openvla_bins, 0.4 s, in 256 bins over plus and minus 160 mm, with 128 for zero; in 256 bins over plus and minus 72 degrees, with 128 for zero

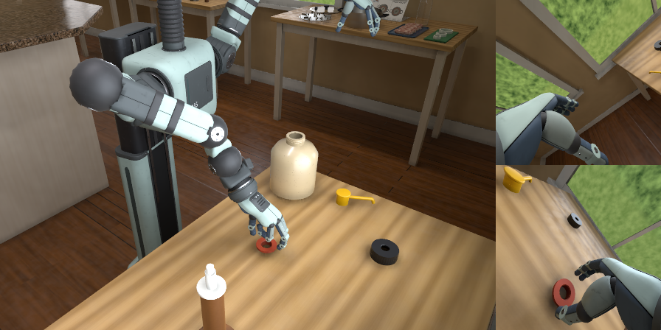R 42 161 876, 1 84 54, 84 28 -46, 58, tips 13 4 104, 20 75 105, 5 76 106, -8 34 56. L 305 -381 1110, 0 84 54, -90 -23 36, 81, tips 13 10 103, 18 -89 104, 3 -89 105, -11 -90 102. Base. Camera 641, 0 -84 -54

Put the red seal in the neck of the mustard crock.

129 138 135 128 128 128 136 128 132 128 128 123 128 128 123 128 128 128 128 128 128 128 128 128 128 255 128 128 128 128 128 128 128 128 128 128 128 128 128 128 128
